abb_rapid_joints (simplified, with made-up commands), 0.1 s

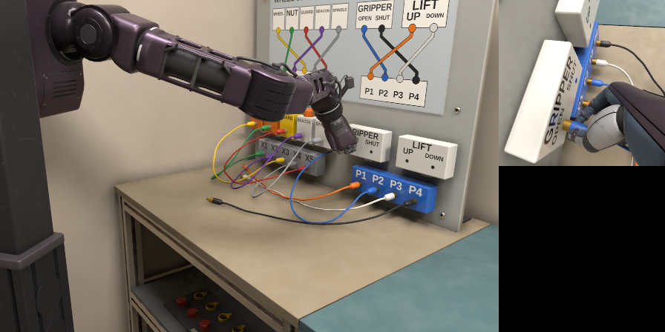R joints 4 71 -1 81 51 -68 150, 457 -590 148, 80 -2 -60, -50 -58 -64, 2, tips 14 29 104, 13 50 105, 6 38 53, -8 37 47, -18 36 42. Torso joints 760. Base. Camera -653 -626 408, 93 24 -28, 26 -97 1
MoveAbsJ [4.1,70.8,-0.6,81.1,50.7,-67.9,150.2], v10, fine, tool0;
g_MoveTo 2.1;
Set_thumb [14.0,29.2,104.3];
Set_index [13.2,49.9,105.3];
Set_middle [5.8,38.0,52.8];
Set_ring [-8.3,36.6,46.8];
Set_little [-18.4,35.7,42.3];
Set_torso [759.9];
Set_base [0.0,0.0,0.0];

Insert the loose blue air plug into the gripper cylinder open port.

MoveAbsJ [4.0,70.8,-0.5,81.1,50.9,-68.0,150.2], v20, fine, tool0;
g_MoveTo 0.0;
Set_thumb [16.0,36.7,101.8];
Set_index [14.7,41.9,102.8];
Set_middle [5.7,37.5,53.3];
Set_ring [-8.4,36.8,46.8];
Set_little [-18.1,35.7,42.1];
Set_base [-0.2,0.1,0.0];
